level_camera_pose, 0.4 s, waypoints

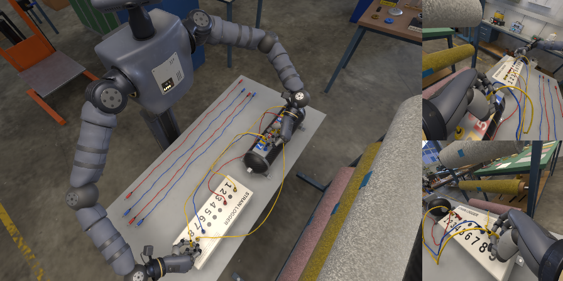R -138 875 90, 28 63 72, 93 0 -36, 1, tips 15 35 106, 19 56 108, 7 45 63, -10 43 56, -22 42 51. L 170 781 465, -77 62 -12, -15 0 99, 1, tips 18 -35 106, 19 -56 108, 7 -45 63, -10 -43 56, -22 -42 51. Base. Camera 978, -6 85 52, 100 8 0
R466719273528563572593500464001t500500500i500500500m500500500r500500500l500500500 L543695366423562488485500599001t500500500i500500500m500500500r500500500l500500500 B500500500

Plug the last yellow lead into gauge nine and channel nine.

R466719272528563572593500464000t501506498i501493496l501500501 L543695366423563488484499599000t501494498i502507496m500500501
